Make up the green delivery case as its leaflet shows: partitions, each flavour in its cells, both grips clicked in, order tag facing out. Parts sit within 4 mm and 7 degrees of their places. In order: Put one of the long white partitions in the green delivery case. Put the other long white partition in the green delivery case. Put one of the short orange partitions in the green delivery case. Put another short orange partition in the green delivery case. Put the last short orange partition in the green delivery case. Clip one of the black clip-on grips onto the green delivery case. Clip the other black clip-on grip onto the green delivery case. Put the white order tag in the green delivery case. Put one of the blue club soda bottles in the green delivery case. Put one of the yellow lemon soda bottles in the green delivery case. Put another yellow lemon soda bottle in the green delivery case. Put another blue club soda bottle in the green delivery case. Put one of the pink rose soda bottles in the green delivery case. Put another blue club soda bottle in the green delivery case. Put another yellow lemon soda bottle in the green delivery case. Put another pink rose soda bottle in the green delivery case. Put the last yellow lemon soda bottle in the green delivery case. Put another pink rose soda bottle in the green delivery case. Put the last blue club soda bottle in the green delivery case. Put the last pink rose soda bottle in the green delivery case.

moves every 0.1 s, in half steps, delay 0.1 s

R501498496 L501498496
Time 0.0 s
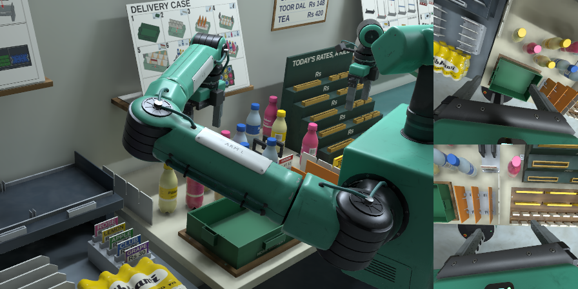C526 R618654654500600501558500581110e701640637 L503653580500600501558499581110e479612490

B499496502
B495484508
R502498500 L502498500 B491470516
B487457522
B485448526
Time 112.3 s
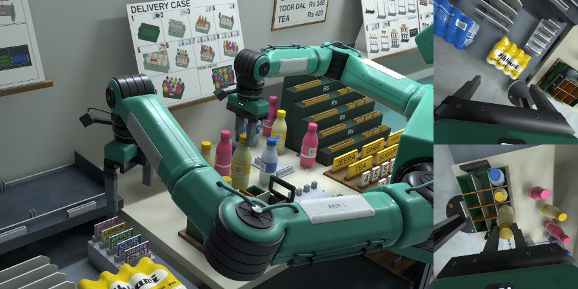C526 R531667596499600500433499575029e598624659 L468653497500600501547499588110e520622423

R504504497
hold
R504496501
R504498501
R504508501
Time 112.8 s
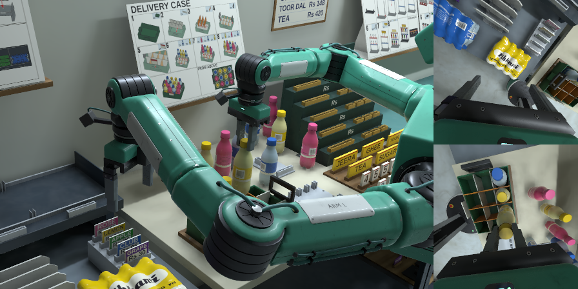C526 R531668595499600500433499575029e598625659 L468653498500600501547499588110e520622423

R504518501
R502526502
R502530502
R504538501
R504542499
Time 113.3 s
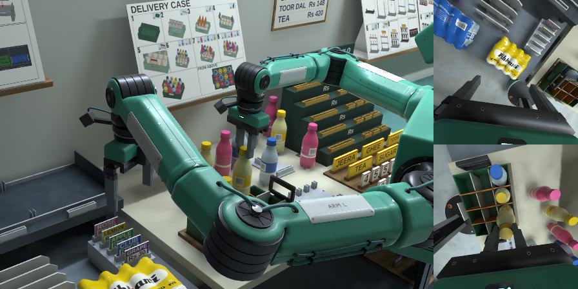C526 R531676595499600500433499574029e598629660 L468653498500600501547499588110e520622423

R502548500
R502550502e500524502
R504548501e502522498 Le497504505
R504540501e498520500
R504532499
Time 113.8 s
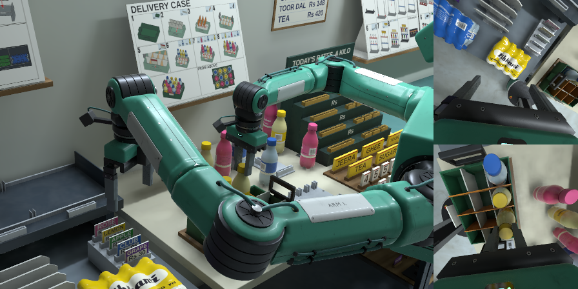C526 R532690595499600500433499575029e598636660 L468653498500600501547499588110e520623423

R502516500
R502506500
hold
hold
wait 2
R502498502
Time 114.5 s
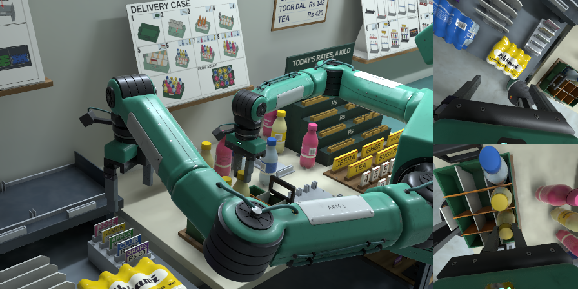C526 R531693595500600500433500574029e598637660 L468653498500600501547499588110e520623423

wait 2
R502500502500498500517
hold
R502500500500500500500
hold
R502488502
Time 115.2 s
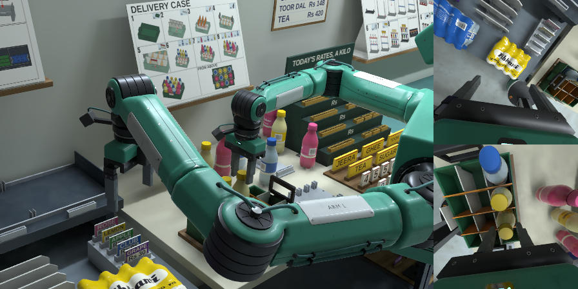C526 R531693595500600500433500574046e598638660 L468653498500600501547499588110e520623423

R502468502
R505454505500500502508
R510454511
R514468528
R524484549
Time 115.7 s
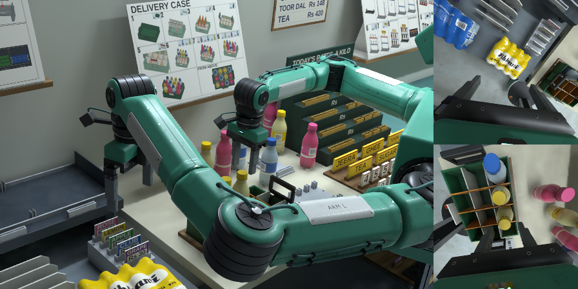C526 R532684598499600500433499574054e600633662 L468653497500600501547499588110e520623423

R533496572e555498542
R540498587e568498546
R543498595e574498545
R543498597 Le497498507
R541494597
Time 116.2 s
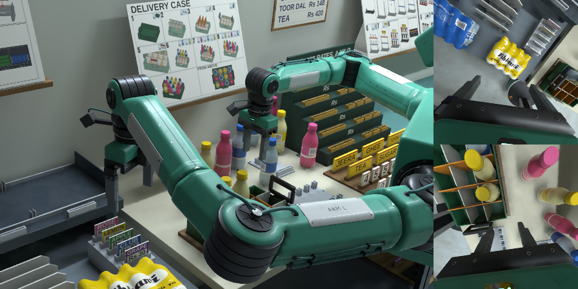C526 R542683621499600500433499574054e619633674 L468653498500600501547499588110e520623424

R545496598
R545500598
R541498597
R540496591
R536494579
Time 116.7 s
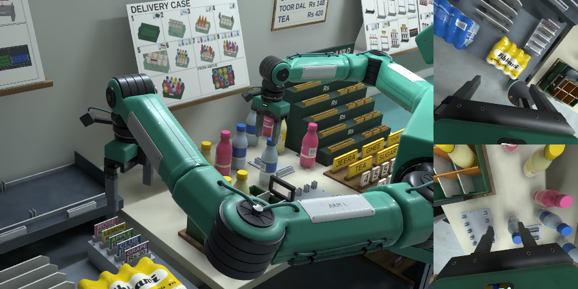C526 R555682648499600500433499574054e640634682 L468653498500600501547499588110e520622423

R527502559
R518514536
R509516517
hold
R502500500500500500500
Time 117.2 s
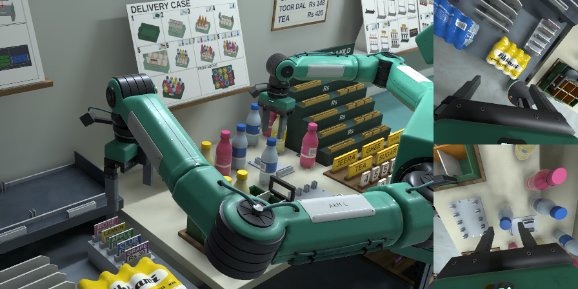C526 R558685655499600500433500574054e647635683 L468653498500600501547499588110e520622423

R502498500
hold
R502508500
R502526498
R502538498
R502540498e494508499
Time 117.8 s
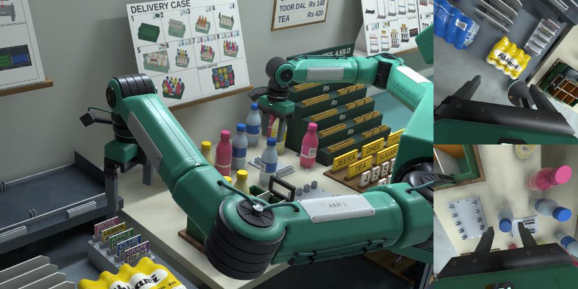C526 R557691655500600500433500574054e647637683 L468653498500600501547499588110e520622423

R502528498500500500460e494504499
R502512500500500500460
R502502500500500500460
R502500500500500500471
hold
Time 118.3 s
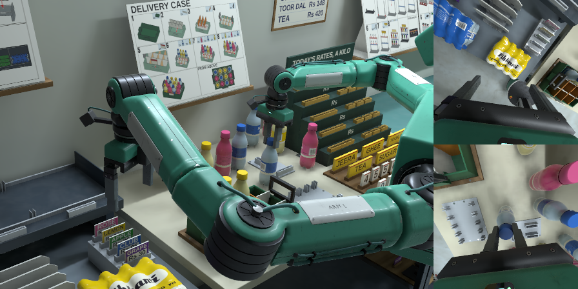C526 R557694655500600500433500574029e646638683 L468653498500600501547499588110e520623423

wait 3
R501480496
R498460490
R491446467
R483442442
R476440421
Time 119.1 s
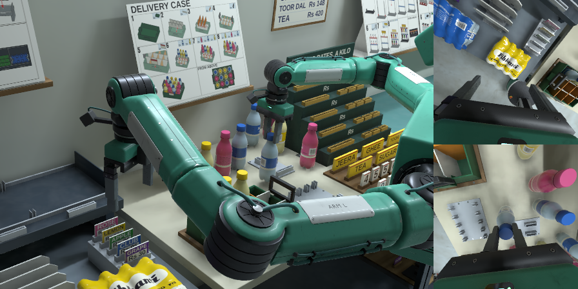C526 R556686651500600500433500574029e642635682 L468653498500600501547499588110e520623423

R472438411
R471446405e428474477
R473452403e427472473
R472458399500500502500e424472467
R473464401
